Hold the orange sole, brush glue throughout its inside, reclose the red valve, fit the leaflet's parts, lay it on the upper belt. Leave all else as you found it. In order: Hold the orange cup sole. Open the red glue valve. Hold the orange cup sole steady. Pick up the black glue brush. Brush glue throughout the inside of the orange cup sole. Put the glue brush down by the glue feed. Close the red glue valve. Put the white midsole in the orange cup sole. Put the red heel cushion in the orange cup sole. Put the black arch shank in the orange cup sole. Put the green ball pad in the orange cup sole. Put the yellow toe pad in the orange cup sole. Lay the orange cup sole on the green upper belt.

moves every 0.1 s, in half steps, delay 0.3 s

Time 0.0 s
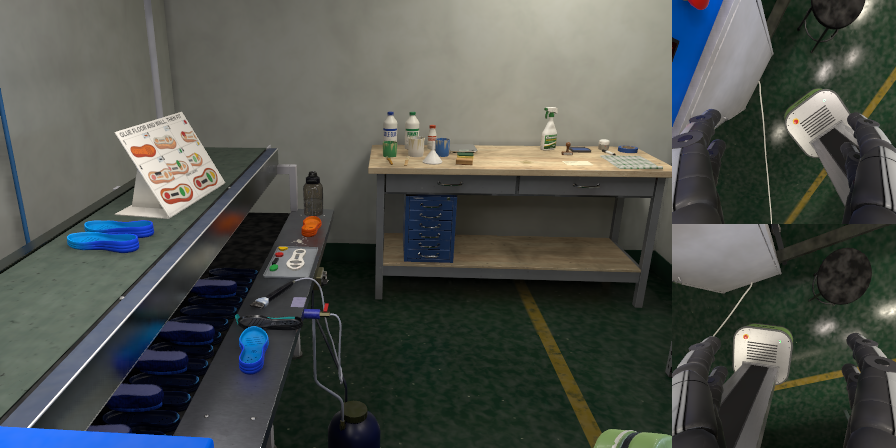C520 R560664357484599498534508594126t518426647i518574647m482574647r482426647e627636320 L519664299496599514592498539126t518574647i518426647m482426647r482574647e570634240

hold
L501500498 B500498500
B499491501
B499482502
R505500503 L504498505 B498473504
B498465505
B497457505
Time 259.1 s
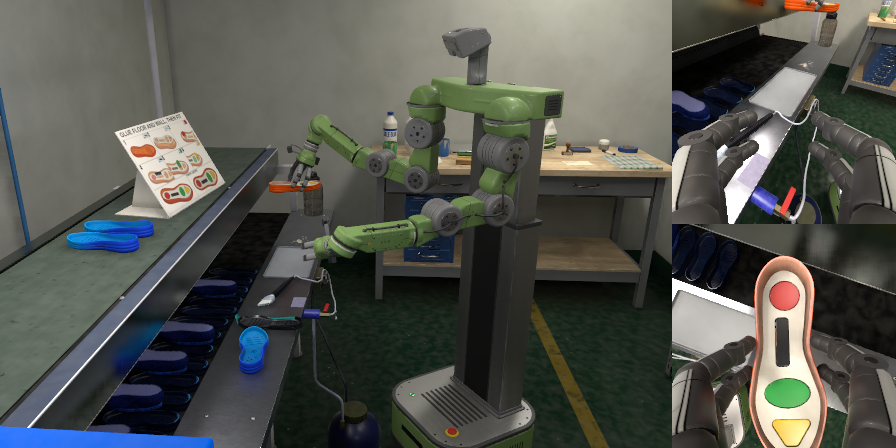C520 R455652813459591490475500597055t518464646i518535647m482544647r482458647e540625780 L482670674467544584593500536055t519536647i518464647m482464646r482536647e574635650

R485416440499532502500
R488428450500528500500
R492448464500520500500
R497470480500510500500
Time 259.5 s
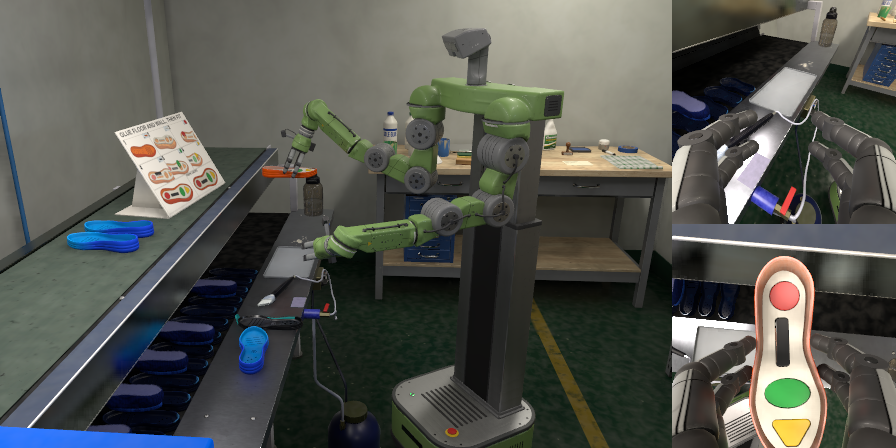C520 R451634800458591500500500600055t518464646i518535647m482544647r482458647e537617773 L482670674467544584593500536055t519536647i518464647m482464646r482536647e574635650

hold
hold
hold
hold
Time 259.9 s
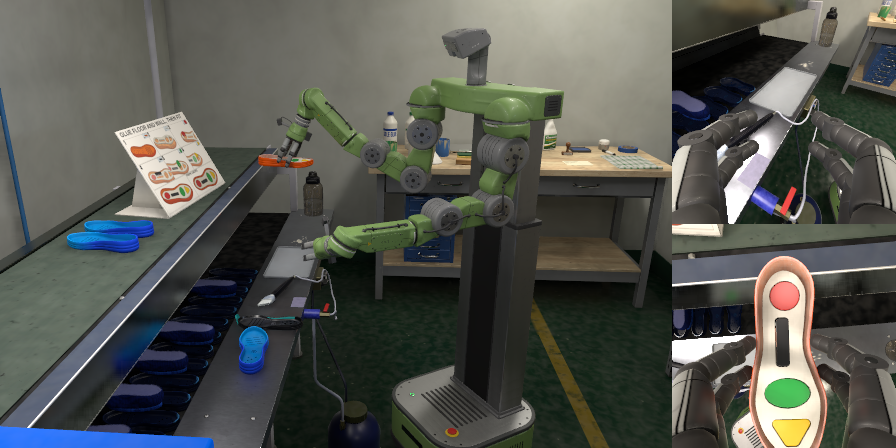C520 R448623793458591507515500599055t518464646i518535647m482544647r482458647e533613770 L482670674467544584593500536055t519536647i518464647m482464646r482536647e574635650

hold
B501494500
B504484500
B507472500
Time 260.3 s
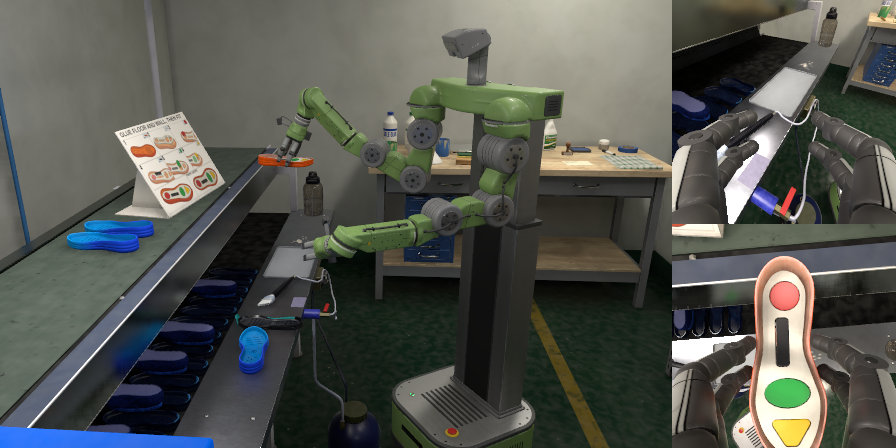C520 R448623793458591506515500599055t518464646i518535647m482544647r482458647e533612770 L482670674467544584593500536055t519536647i518464647m482464646r482536647e574635650

B509462499
B511453499
B513447499
B514443500
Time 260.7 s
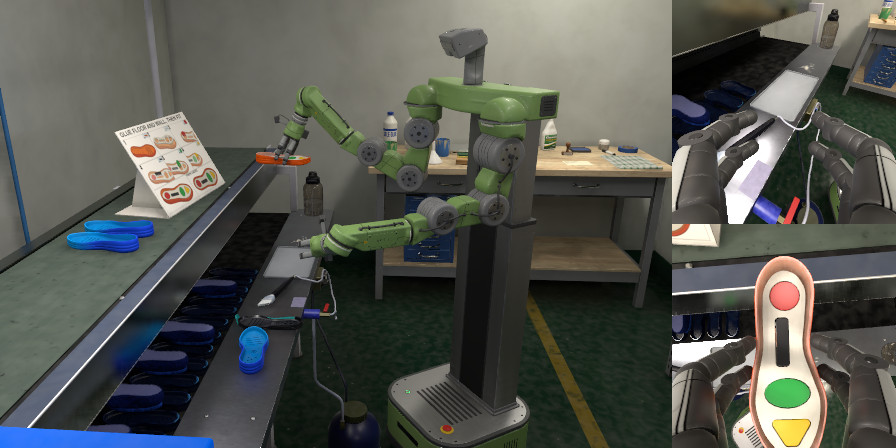C520 R444622797458590507515499599055t518464646i518535647m482544647r482458647e529613774 L478670679467543584593500536055t519536647i518464647m482464646r482536647e570635654

B514441500
B514442500
B513447499
B512453499
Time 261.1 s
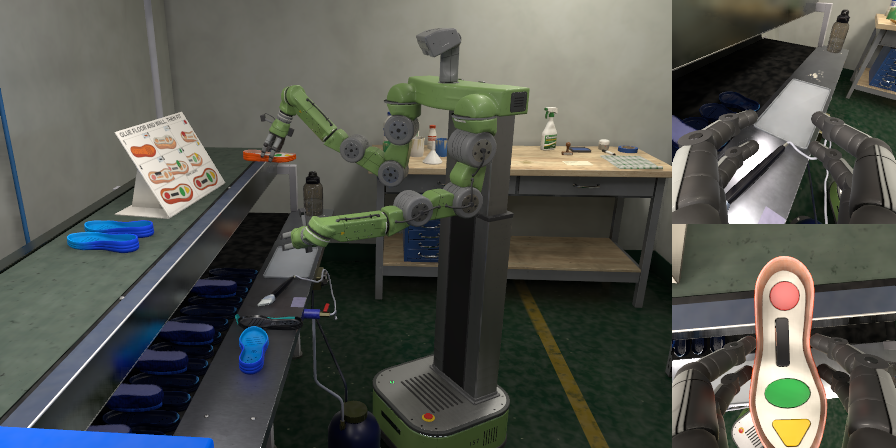C520 R428623817458591506515500599055t518464646i518535647m482544647r482458647e515613791 L462670698467544584593500536055t519536647i518464647m482464646r482536647e556635671

B510460500
B508469500
B505481500
B502492500
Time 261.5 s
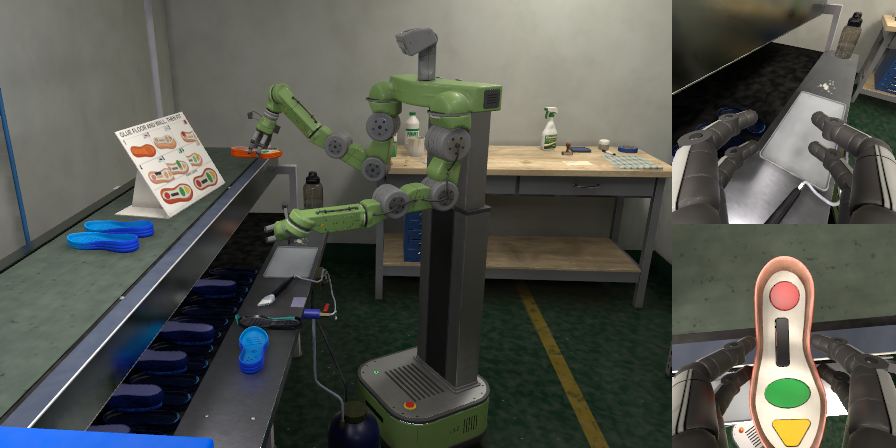C520 R414623834459591506515500599055t518464646i518535647m482544647r482458647e501612809 L447670716468544584593500536055t519536647i518464647m482464646r482536647e541635688

R508494493
hold
hold
hold
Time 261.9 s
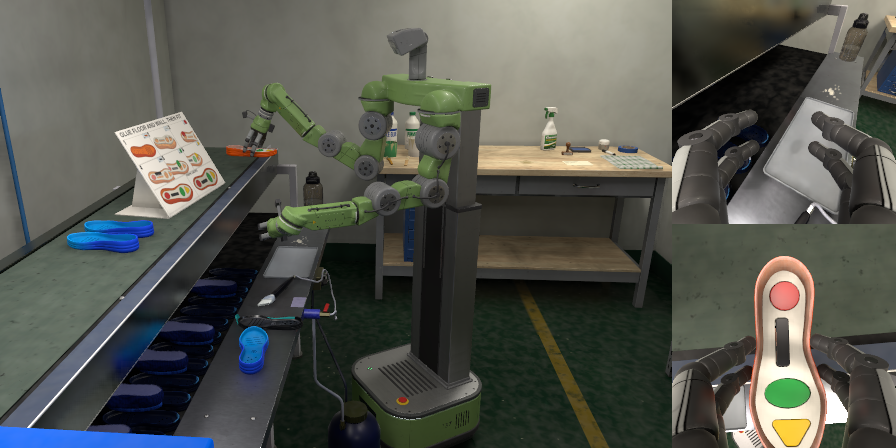C520 R409623839459591506515500599055t518464646i518535647m482544647r482458647e495612816 L442670721468544584593500536055t519536647i518464647m482464646r482536647e535635695

hold
hold
hold
hold
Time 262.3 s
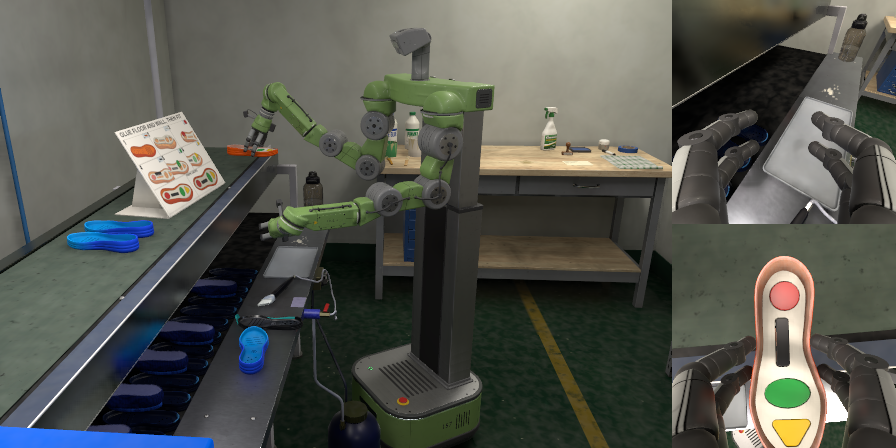C520 R410623838458591507515500599055t518464646i518535647m482544647r482458647e495613816 L443670720467543584593500536055t519536647i518464647m482464646r482536647e535635695

hold
R498496499
R474498502500502500500
R447498505e451490507
